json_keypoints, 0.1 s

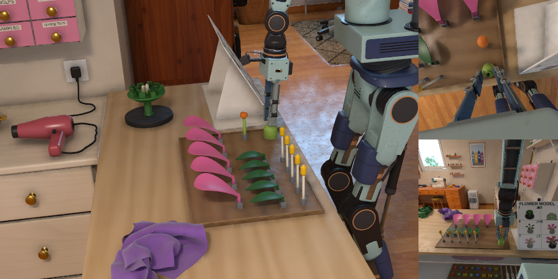R 363 160 855, 9 1 -100, 9 -100 0, 32. Base. Camera 650 1708 1527, -6 -90 -42, -99 10 -7
{"arm": {"points": [352.4, 159.1, 974.3, 360.7, 186.0, 854.8, 365.5, 134.5, 854.7]}, "base": [0.0, 0.0, 0.000]}

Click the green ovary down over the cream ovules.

{"arm": {"points": [352.4, 159.0, 974.4, 362.2, 170.3, 855.0, 364.0, 150.3, 854.9]}, "base": [-0.1, -0.1, 0.000]}
